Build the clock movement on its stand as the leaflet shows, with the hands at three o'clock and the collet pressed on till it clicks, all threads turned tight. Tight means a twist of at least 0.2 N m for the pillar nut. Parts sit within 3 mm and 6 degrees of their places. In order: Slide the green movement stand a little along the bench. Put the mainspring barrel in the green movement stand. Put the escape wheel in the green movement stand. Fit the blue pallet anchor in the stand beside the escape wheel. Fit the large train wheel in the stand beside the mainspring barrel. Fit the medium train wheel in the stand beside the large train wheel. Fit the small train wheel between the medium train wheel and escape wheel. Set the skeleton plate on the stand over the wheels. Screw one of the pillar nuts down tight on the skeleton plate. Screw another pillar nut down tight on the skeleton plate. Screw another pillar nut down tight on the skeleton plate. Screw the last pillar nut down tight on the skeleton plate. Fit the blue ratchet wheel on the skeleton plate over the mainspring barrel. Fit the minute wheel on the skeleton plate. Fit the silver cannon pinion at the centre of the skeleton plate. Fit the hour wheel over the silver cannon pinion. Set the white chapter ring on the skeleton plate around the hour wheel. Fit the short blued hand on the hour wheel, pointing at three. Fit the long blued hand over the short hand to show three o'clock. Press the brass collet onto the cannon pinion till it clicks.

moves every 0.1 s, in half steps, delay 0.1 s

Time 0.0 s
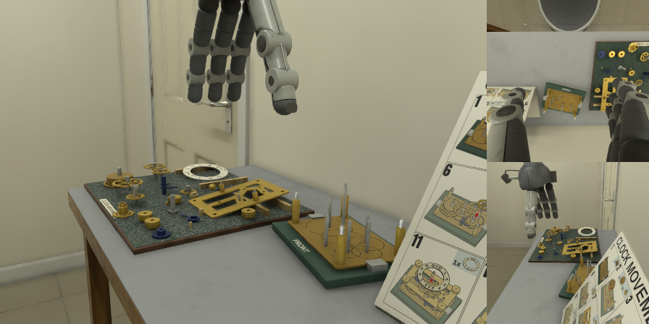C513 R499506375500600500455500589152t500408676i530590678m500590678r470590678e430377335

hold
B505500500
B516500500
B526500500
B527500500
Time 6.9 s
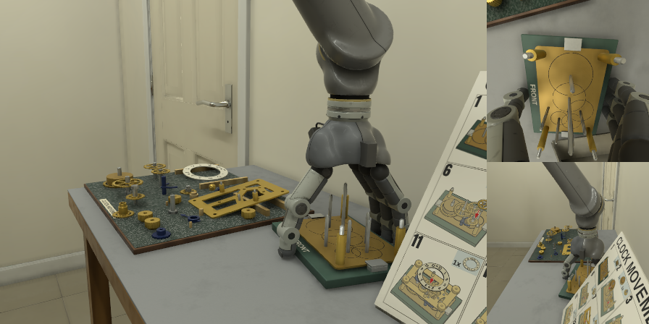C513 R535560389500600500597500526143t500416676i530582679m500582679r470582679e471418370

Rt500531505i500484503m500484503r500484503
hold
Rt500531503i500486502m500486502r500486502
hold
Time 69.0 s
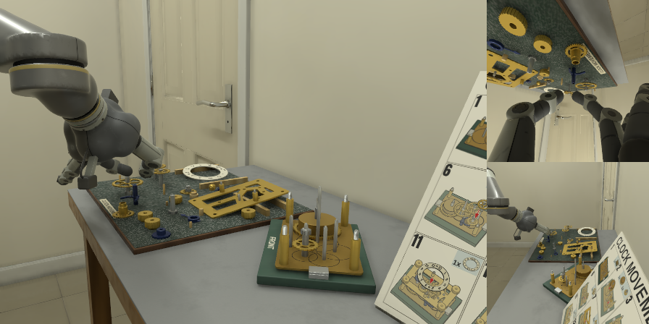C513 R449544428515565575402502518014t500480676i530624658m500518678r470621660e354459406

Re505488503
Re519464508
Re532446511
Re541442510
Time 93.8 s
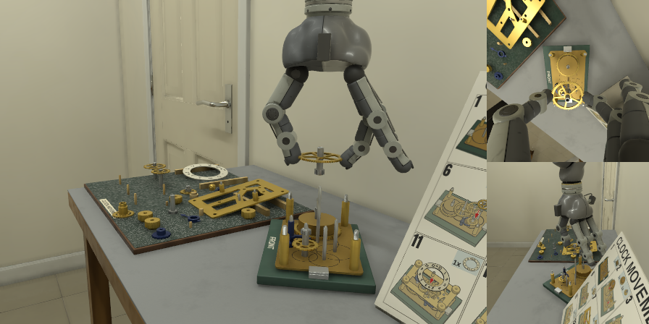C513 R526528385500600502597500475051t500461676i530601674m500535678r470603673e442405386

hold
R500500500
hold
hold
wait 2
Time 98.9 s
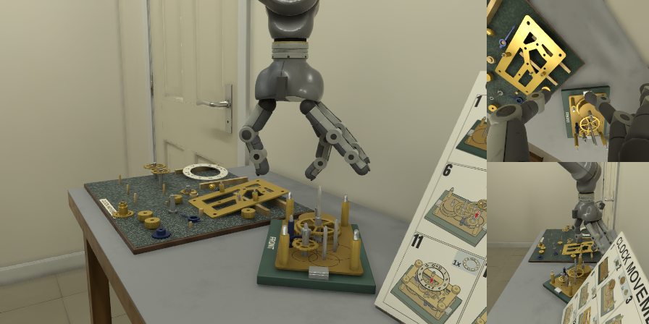C513 R518540418500600500595500469062t500456676i530624657m500542678r470625657e435420401

Rt500485504m500514503
Rt500468504m500531503
Rt500459500m500541499
Rt500465496m500534496
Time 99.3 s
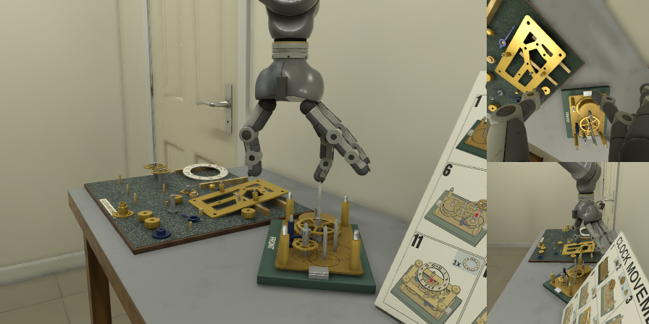C513 R518540418500600501595500469104t500436680i530624657m500564682r470625657e435420400

Rt500477495m500519496
Rt500490497
Rt500496498
hold
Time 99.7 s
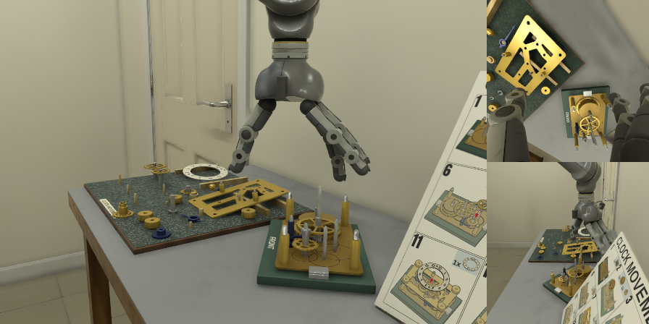C513 R518540418500600501595500469152t500408676i530624657m500590678r470625657e435420400

R496494499t500507500m500492500
R490484500t500512500m500488500
R480480500500502500500t500512500m500489500
R466484497t500509499m500489499
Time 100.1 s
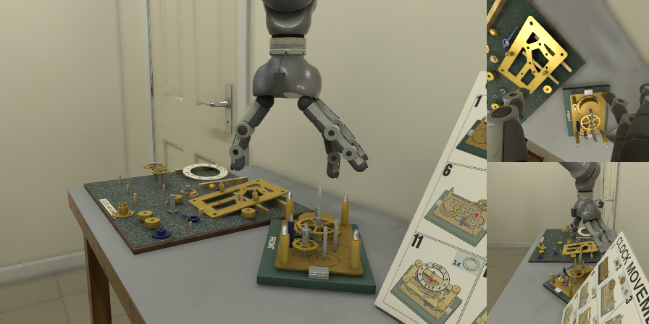C513 R516538418501600501595500468136t500419677i530624657m500578678r470625657e432417400

R450494496500502500500t500507499m500489499
R437500497t500506500m500489500
R421504498500502502500t500506500m500488500
R405504497500504502500t500507500m500487500e431472498
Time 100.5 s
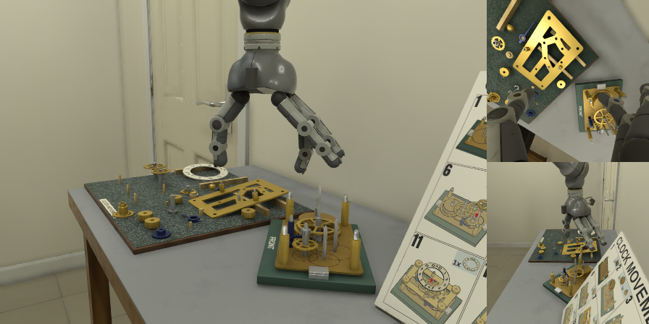C513 R505537417501600501594500467117t500426676i530624657m500567678r470625657e426413399

R395506495t500508500m500488500
R393506494498504500500t500508499m500488500
R393506494498504500500t500509500m500488497
R393506496500504502500t500509500m500488492
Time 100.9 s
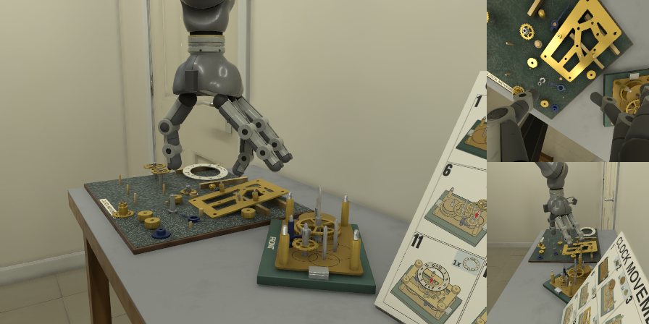C513 R482538416501600501593499464093t500434676i530624657m500551678r470625657e410406398

R394506507500504502500t500510500m500487486e427484487
R399508524500504502500t500510500m500489486
R411510547498504502500t500510500m500496493
R432508572498506502500t500510497m500498496
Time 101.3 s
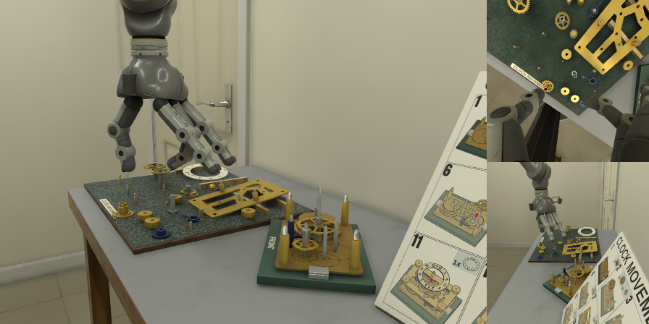C513 R459540420500600501592500461066t500445676i530624657m500535663r470625657e393402394

R455508591t500512490m500499498
R475508601500504500500t500512485e476546530
R488506606500504500500t500511487e487552534
R494506607502504500500t500505498i500498502m500496499r500498502e499556536
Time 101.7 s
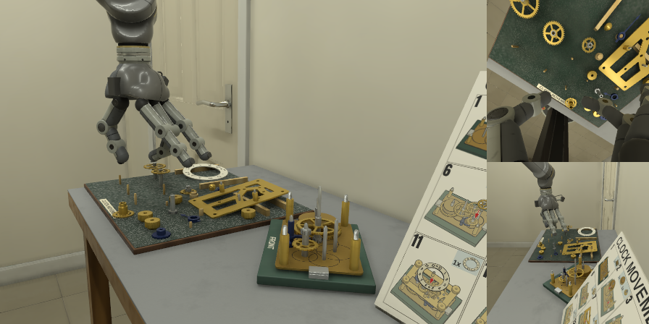C513 R450541440501600499591499458050t500460665i530624657m500533660r470625657e384409399

R496506607502504500500t500496504i500501500m500501500r500499500e505554534
R497506605502504500500t500499499m500501500e512556533
R497504602t500501497m500500499e516556532
R497504593502502500500t500502499i500496503m500496499r500501499
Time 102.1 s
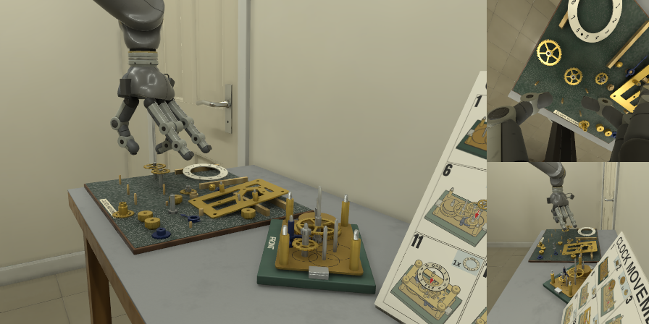C513 R449543463500600499589499455048t500462663i530625656m500533660r470620661e384422406

R498508579502502500500t500501497i500499500m500501500r500505495
R499516563502502500500r500503497
R499524543t500501497
R499528522504502501500t500501498r500506495
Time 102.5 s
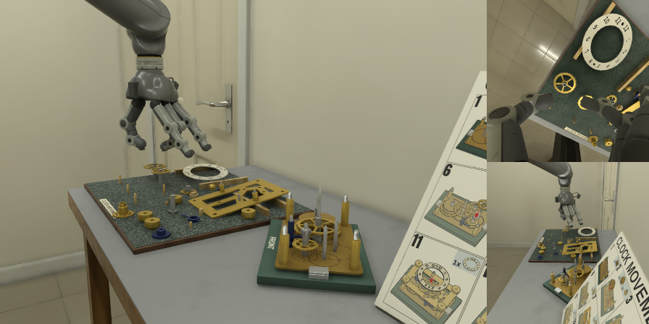C513 R448546480500600499589499454046t500464659i530623657m500533660r470618663e388434412

R500522508i500501500
R502510500502500500500r500508493
Rr500503497
hold
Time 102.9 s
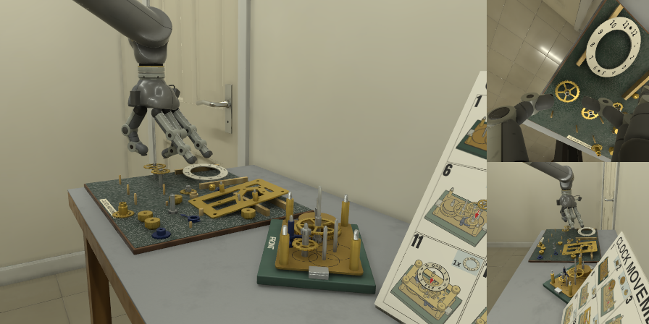C513 R448550482500600500588500453045t500465658i530625656m500534660r470625657e390438414

hold
hold
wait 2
R500506500
R500514500
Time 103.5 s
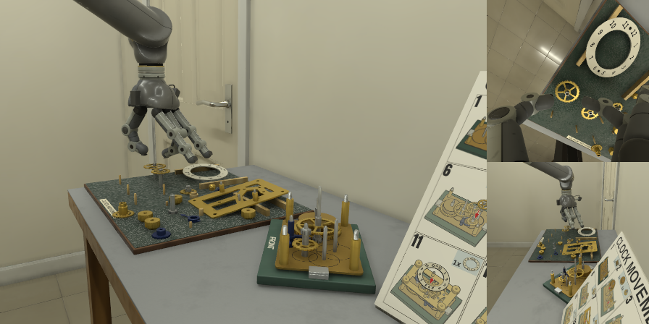C513 R448550482500600500588500453045t500465658i530625657m500534660r470625657e390438414

R500522500
R500524500
R500522500
R500516500
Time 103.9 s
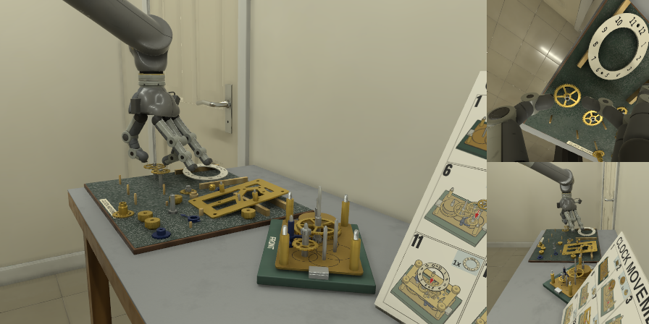C513 R448554482500600500588500453045t500465658i530625657m500534660r470625657e391440414

hold
R500500498
hold
hold
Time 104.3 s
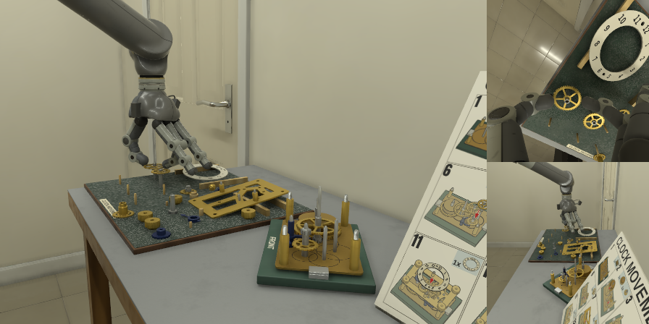C513 R448556482500600500588500453045t500465658i530625657m500534660r470625657e391441415

hold
Rt500503500m500495500
hold
Rt500506500
Rt500506500m500495500
Rt500501500m500499500
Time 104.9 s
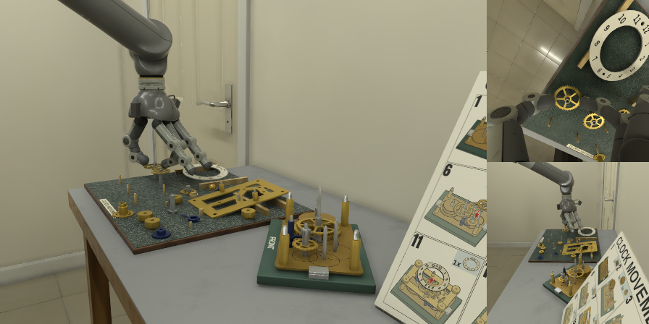C513 R448556482500600500588500453039t500468658i530625657m500530660r470625657e391441415

Rt500502499i500498501m500496499r500497502
Ri500494505m500495498r500493506
Rt500503498i500493506r500492506
R500496500t500504498i500492506m500494498r500492506
R500486500i500492506r500492506
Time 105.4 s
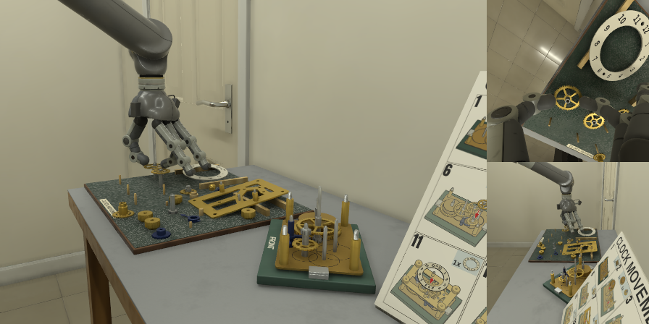C513 R448556482500600500588500453038t500467658i530620661m500529660r470619662e391441415

R500468500i500492506r500493505
R500450498i500492505r500493505
R500446498r500492505e489476492
R500456500e489482492
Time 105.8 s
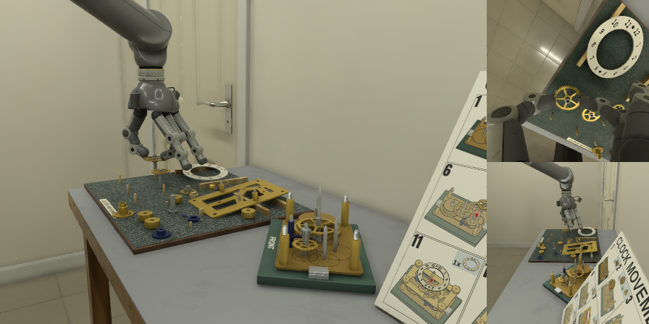C513 R448549482500600500588500453038t500468658i530610668m500529660r470610668e390437413

R500474500i500496502
R500488500498500500500
hold
hold
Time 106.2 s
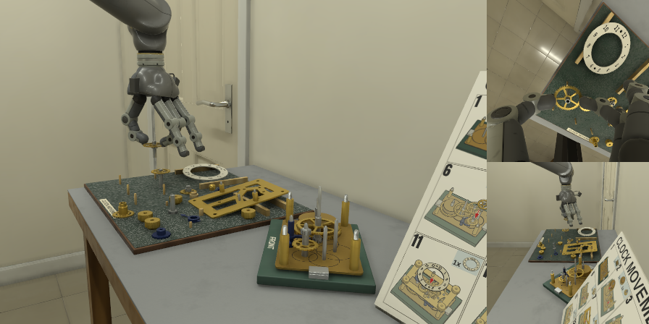C513 R448543481500600500588500453038t500468658i530605671m500529660r470604671e389434412

R500500500
R505498495500502500500
R511498486500506500500
R523494468500510500500
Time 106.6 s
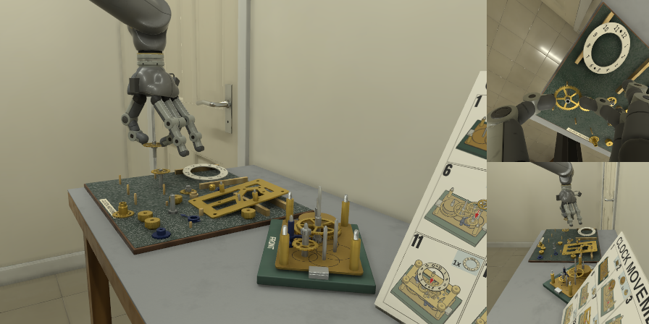C513 R449543481500600499588500452038t500468658i530604672m500529660r470604672e389434412

R539490449500516500500
R553486431500524500500
R561486421500528500500
R564486417500528500500
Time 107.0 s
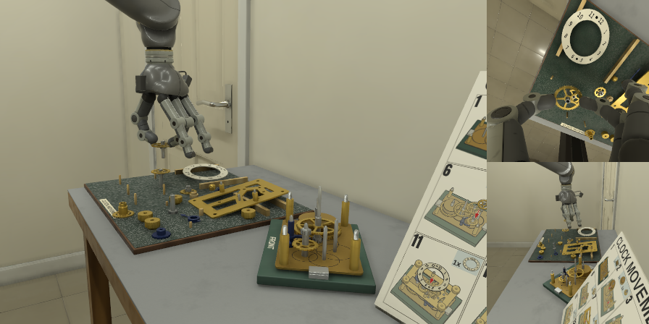C513 R456541471500600500581500442038t500468658i530604672m500529660r470604672e390429411

R566486418500530500500e518478491
R566484418498530500500e520482494
R564486417498528500500e524484495
R566484418500528500500e530484494
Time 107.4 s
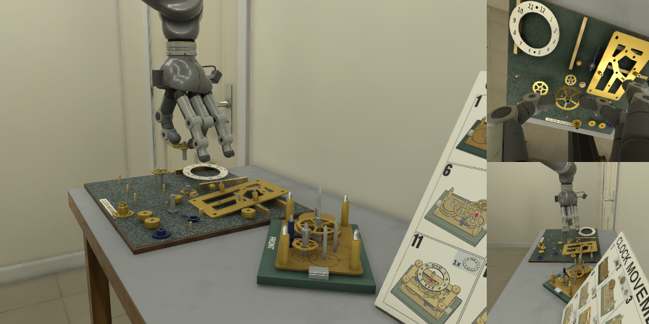C513 R471538453500600500566500425038t500468658i530604672m500529660r470604672e395423409

R566484416500530500500
R564484415498530500500
R564486415498528500500
R564486417498528500500
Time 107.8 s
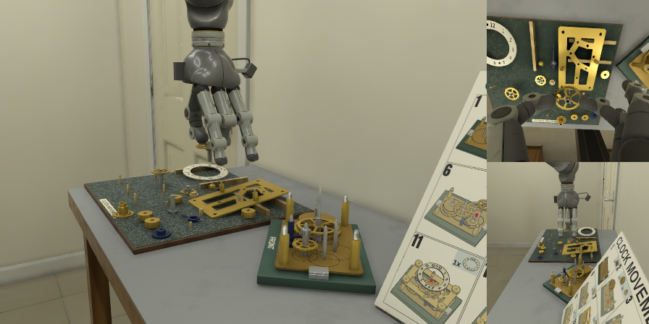C513 R485534434500600500548500412038t500468658i530604672m500529660r470604672e402419407

R564486417500528500500e544496495
R566484418500530500500e546500495
R566486416498530500500e550500494
R566486416498528500500e555500491
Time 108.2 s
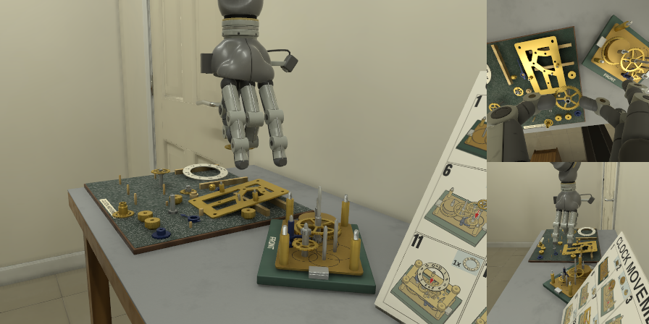C513 R499531416500600500527500404038t500468658i530604672m500529660r470604672e412418405

R564486417500528500500e555502491
R564484417500528500500e557504489
R564484417498530500500e560506486
R563486421498528500500e559508483
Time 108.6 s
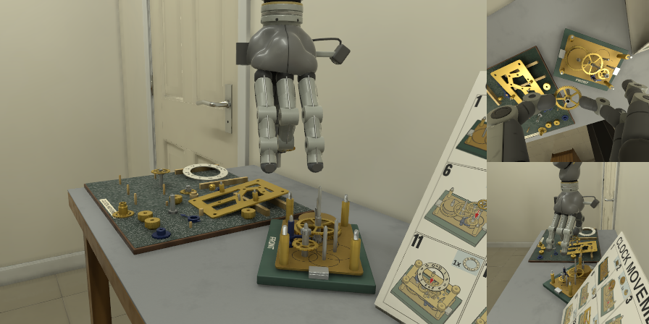C513 R514528397500600500505500400038t500468658i530604672m500529660r470604672e424418403

R556488428500524500500e554508485
R547492438500520498500
R539502451500518498500
R525516466500512500500
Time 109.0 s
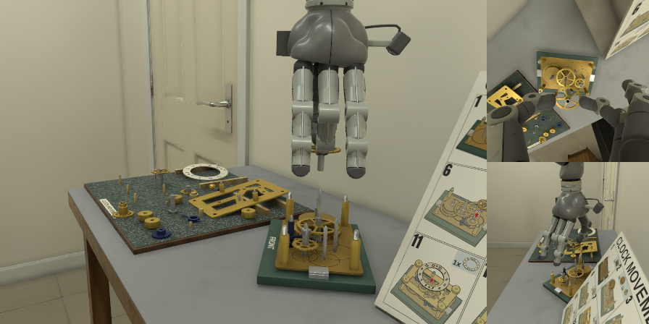C513 R526526382500600500486500401038t500468658i530604672m500529660r470604672e436420400

R514524482498506500500
R505520495
R500508500
R500502500
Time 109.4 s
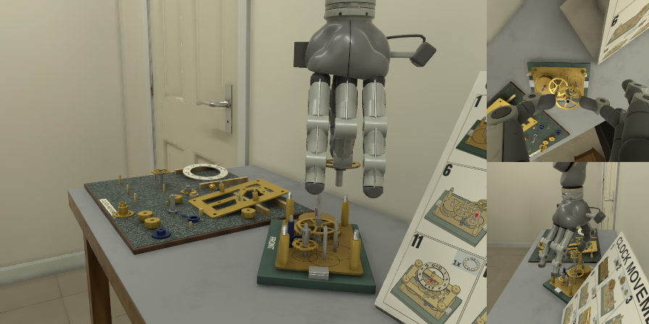C513 R530530377500600499480499402038t500468658i530604672m500529660r470604672e442423399

hold
hold
hold
R500500500502500500500
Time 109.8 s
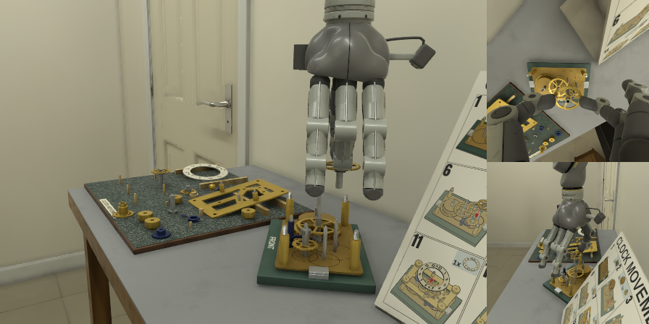C513 R530530377500600499480499402038t500468658i530604672m500529660r470604672e441423399

R500500498
hold
hold
hold
R498506500
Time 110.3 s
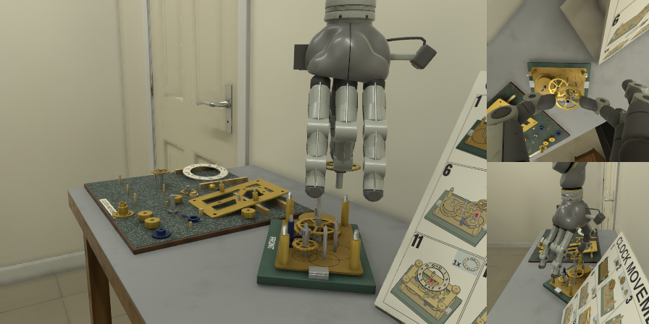C513 R530530377500600500480500402038t500468658i530604672m500529660r470604672e442423399

R498516498
R500530498
R500538500
R500538502
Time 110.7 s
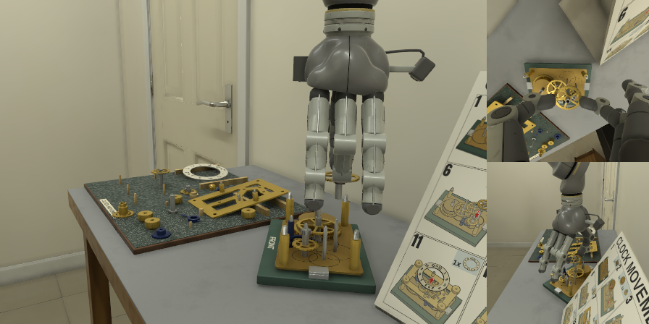C513 R530535376500600500480500402038t500468658i530604672m500529660r470604672e443425399

R500532500
R500524500
R500518500
R500522498
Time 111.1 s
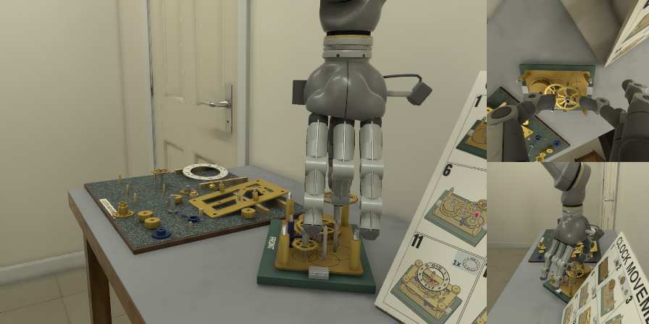C513 R530542377500600500480500402038t500468658i530604672m500529660r470604672e445429400

R500530498e502524509
R500536500
R500536500
R498530500
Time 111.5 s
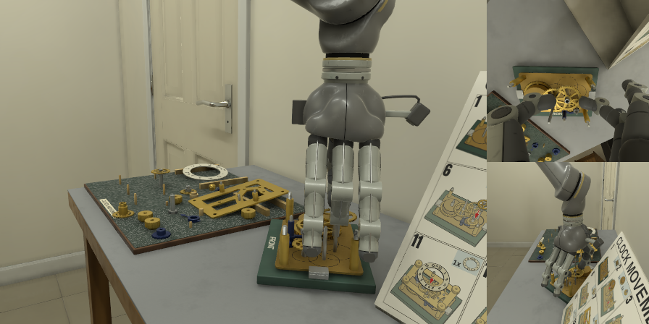C513 R530548376500600500480500402037t500468658i530604672m500528660r470604672e446433402

R498524500
R500514500
hold
hold
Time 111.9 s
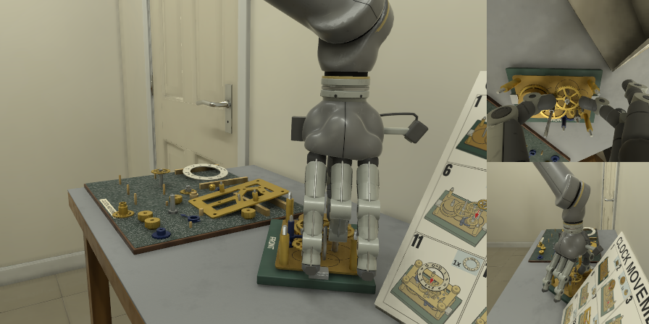C513 R530553376500600500480500402037t500468658i530604672m500528660r470604672e447436402

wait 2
Rt500502500m500497499
Rt500499500m500499500
Rt500498500m500502500
Rt500497500m500503500
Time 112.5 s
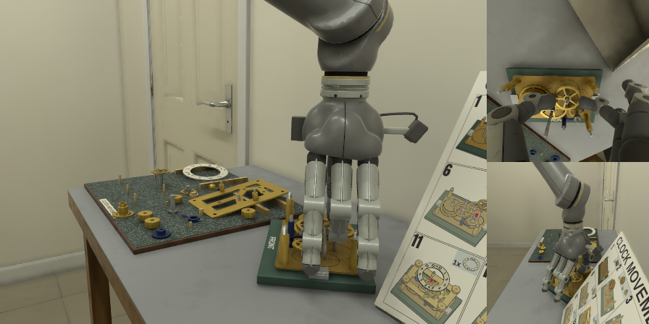C513 R530553376500600500480500402037t500468658i530604672m500529660r470604672e447436402

Rt500497500m500504500
Ri500505497r500505497
Ri500512492m500502500r500512492
Ri500516490r500515490
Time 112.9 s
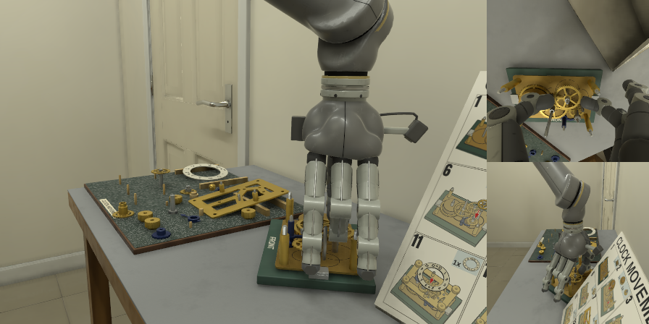C513 R530553377500600500480500402043t500465658i530606670m500532660r470607670e447436402

R500494500i500514490r500513491
R500480500i500509493r500509493
R499458504r500505496
R500434512i500505496r500502498
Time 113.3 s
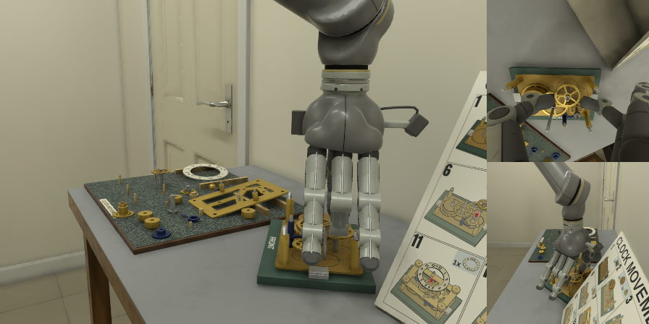C513 R530550377500600500480500402044t500465658i530620661m500533660r470622659e447435402

R501424533500498500500i500505496r500502498
R503432556500496500500i500503497
R504454580500494500500
R505480595500492500500e480516516
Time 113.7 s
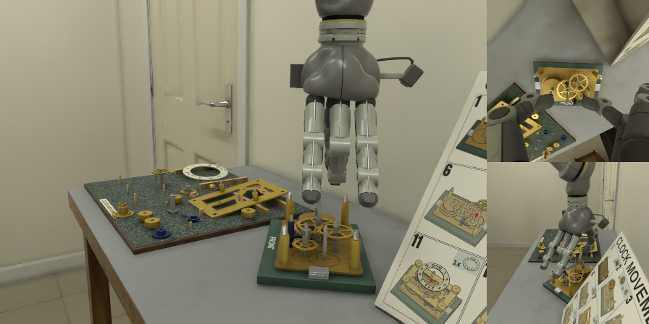C513 R531534386500600500482500402044t500465658i530623658m500533660r470624657e441427401

R504498601500490502500i500503497
R501506604500490500500
R491508604500490500500
R475508601500490500500
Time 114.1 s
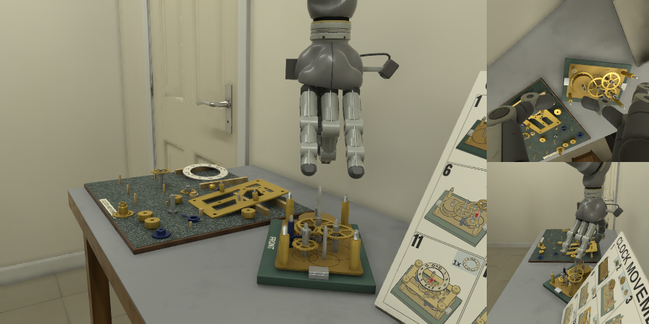C513 R530534411500600499490499401044t500465658i530622660m500533660r470624657e437433406

R460510594502490500500
R443510586502490498500e450512522
R430510573502488498500e438504522
R418510563500488500500e433498519
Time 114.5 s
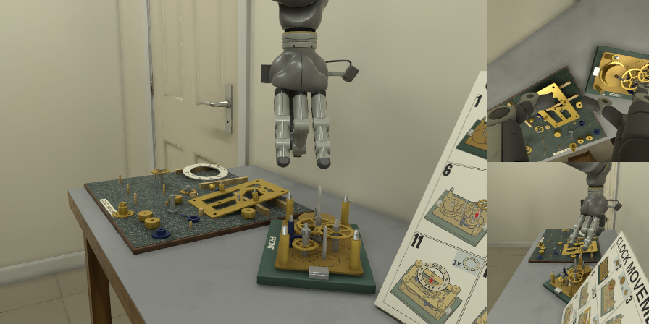C513 R521536429500600499497499400044t500465658i530622660m500533660r470624657e430435409

R411510555500490500500e425494515
R408510550500490500500e426492511
R406508550500488500500e429492508
R406508548500488502500e430494504
